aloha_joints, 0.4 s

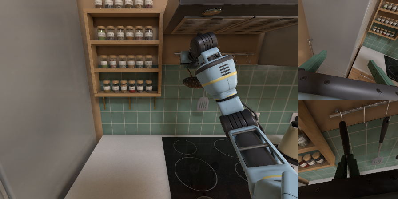R joints 99 65 -22 83 27 -94 -158, 471 -698 543, 64 -65 -40, -71 -70 1, 8. L joints 62 84 31 139 -72 81 37, 271 302 528, 86 -41 -29, -43 -90 -2, 110. Torso joints 488. Head -45 17. Camera 118 -66 576, 67 -67 -30, -71 -71 0
[1.078, 1.465, 0.538, 2.424, -1.257, 1.416, 0.649, 1.00, 1.720, 1.143, -0.384, 1.457, 0.463, -1.646, -2.766, 0.07, 0.488, -0.785, 0.305]

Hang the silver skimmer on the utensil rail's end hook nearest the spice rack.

[1.078, 1.464, 0.538, 2.424, -1.257, 1.416, 0.649, 1.00, 1.679, 1.159, -0.374, 1.466, 0.477, -1.624, -2.748, 0.00, 0.488, -0.785, 0.305]
